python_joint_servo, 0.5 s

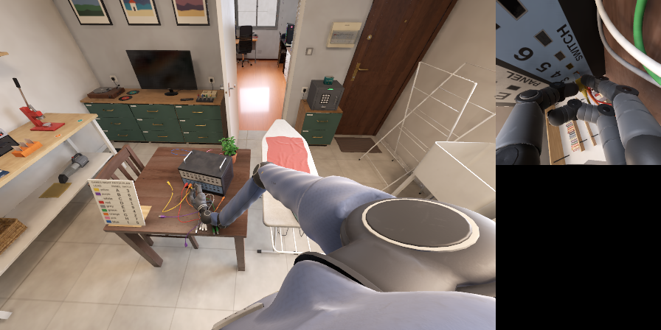R joints 56 19 -131 63 67 -53 -67, 944 -137 821, 100 -2 -6, -3 58 -81, 0, tips 0 -11 167, 15 13 175, -15 -25 119. Torso joints 911. Base. Camera 127 -50 1731, 61 -39 -69, -54 -84 0
arm.servo_j([0.976, 0.327, -2.290, 1.106, 1.175, -0.924, -1.169])
arm.gripper.move(0.000)
arm.move_thumb(0.000, -0.011, 0.167)
arm.move_index(0.015, 0.013, 0.175)
arm.move_middle(-0.015, -0.025, 0.119)
torso.move(0.911)
base.move(0.000, 0.000, 0.000)

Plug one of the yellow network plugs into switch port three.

arm.servo_j([0.934, 0.349, -2.197, 1.102, 1.167, -0.854, -1.223])
arm.move_thumb(0.000, 0.000, 0.161)
arm.move_index(0.015, 0.000, 0.171)
